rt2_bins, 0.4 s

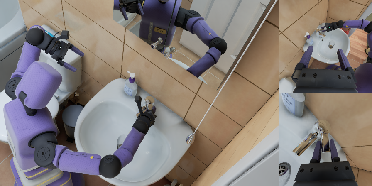R 546 -137 234, 68 50 -54, 72 -32 61, 23. L 299 84 482, 62 -63 -46, -73 -69 -3, 68. Camera 42 -630 1494, 34 40 -85, 86 -50 11

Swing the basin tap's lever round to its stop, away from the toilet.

0 128 129 128 128 128 128 255 128 130 128 128 128 128 0
